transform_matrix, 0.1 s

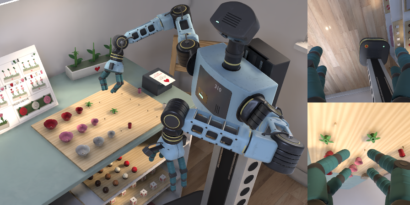R 321 -467 916, 38 32 -87, -65 76 0, 27, tips 19 -22 131, 19 21 131, -19 22 132, -19 -21 132. L 447 233 1110, 0 0 -100, 0 -100 0, 112, tips 19 66 131, 19 -66 131, -19 -66 131, -19 66 131. Base. Camera 960 917 2012, -43 -67 -61, -87 49 8
right matrix: -0.656 -0.653 0.379 0.321 -0.567 0.757 0.324 -0.467 -0.498 -0.002 -0.867 0.916; gripper: 0.027; thumb: 0.019 -0.022 0.131; index: 0.019 0.021 0.131; middle: -0.019 0.022 0.132; ring: -0.019 -0.021 0.132
left matrix: 1.000 0.000 -0.003 0.447 0.000 -1.000 0.000 0.233 -0.003 0.000 -1.000 1.110; gripper: 0.112; thumb: 0.019 0.066 0.131; index: 0.019 -0.066 0.131; middle: -0.019 -0.066 0.131; ring: -0.019 0.066 0.131
base: 0.000 0.000 0.000

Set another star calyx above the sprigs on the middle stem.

right matrix: -0.532 -0.788 0.309 0.313 -0.682 0.615 0.396 -0.438 -0.502 0.000 -0.865 0.892
left matrix: 1.000 0.000 -0.002 0.447 0.000 -1.000 0.000 0.233 -0.002 0.000 -1.000 1.110
